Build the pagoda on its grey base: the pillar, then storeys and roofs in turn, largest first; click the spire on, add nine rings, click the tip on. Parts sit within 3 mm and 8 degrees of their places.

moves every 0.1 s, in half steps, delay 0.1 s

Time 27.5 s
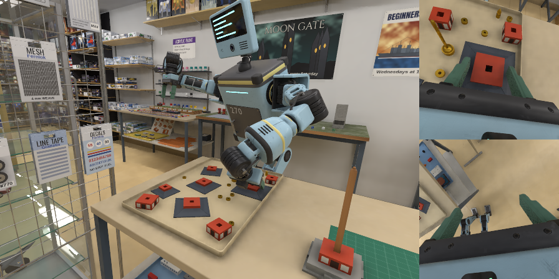C514 R441521555485598489442500581110e444494634 L545591431541564565584500446069e584517422

L500500500500500500460
L500500500500500500490
L500498500500500500490
L501480498499502502490
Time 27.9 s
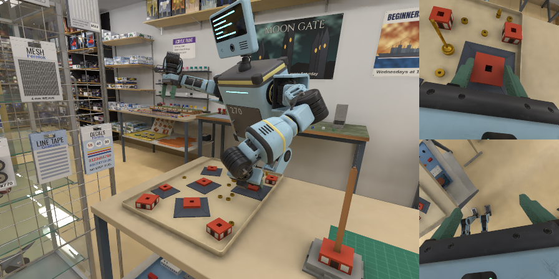C514 R441521555485598489442500581110e444494634 L545591431541564565585500447057e584517422

L501456493499506502500
L504438473495518503500
L506432451492532506500e491460498
L509434432491542508500e486456501
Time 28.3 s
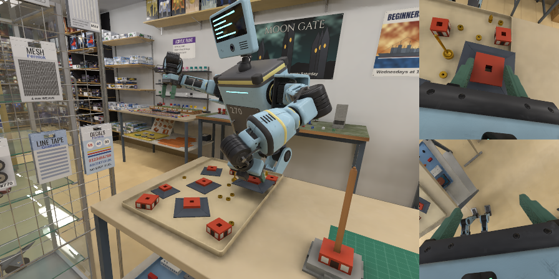C514 R441521555485598489442500581110e444494634 L546579425547568557577501436057e586510422

L510440421490550510500
L510442418491554511500
L509442417492554509500
L508440414494554508500
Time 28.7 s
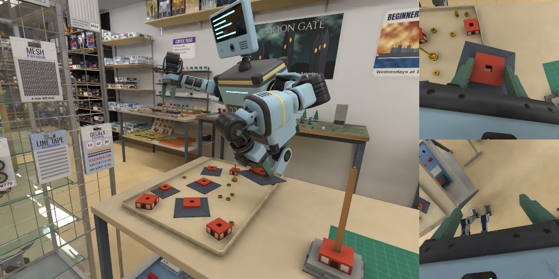C514 R441521555485598489442500581110e444494634 L548566408558575532547501412057e584502422

L508438414496556505500
L508438414499556502500e485464506
L508438414500556497500e484464507
L507438413498556493500e482472506
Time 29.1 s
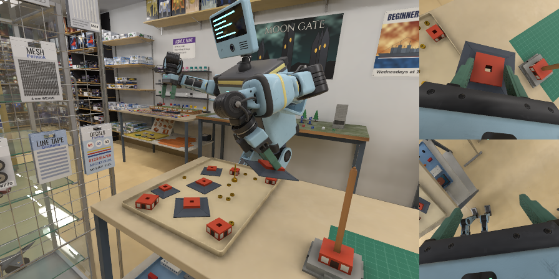C514 R441521555485598489442500581110e444494634 L550552389564577505508500400057e581495423

L507438413499554489500e482474509
L508438414497554485500e485472509
L507438415494554485500
L511442416494552485500
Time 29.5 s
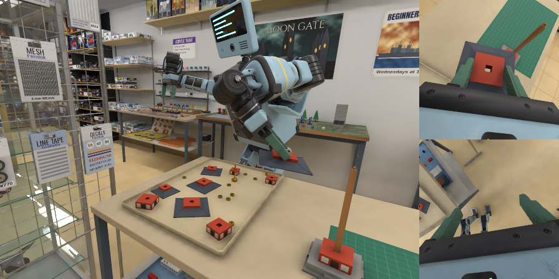C514 R441522555485598490442500581110e444494634 L552539370568570477468500405057e579489425

L516448420495548488500
L522468435495538491500
L525484453495526496500
L517494475498514499500
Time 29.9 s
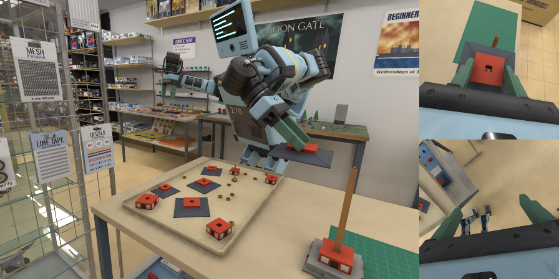C514 R441521555485598489442500581110e444494634 L556531356563564456443500418057e584487425

hold
L500500500
hold
L504500498
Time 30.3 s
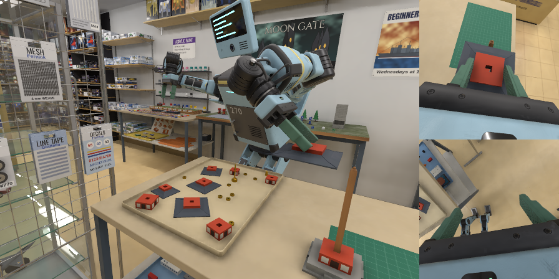C514 R441521555485598489442500581110e444494634 L557530355562564455441500419057e586486425

L519500487
L533500475
L545500467e525518492
L549500462
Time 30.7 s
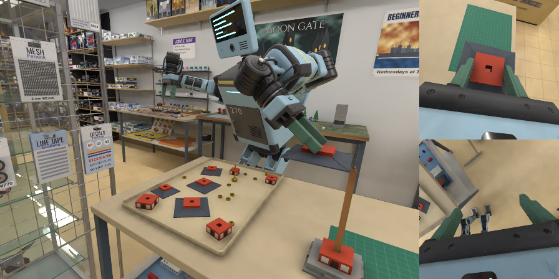C514 R441521555485598489442500581110e444494634 L563530351562564455441500419057e589488424

L552502462
L548500464
L534508474
L520516485
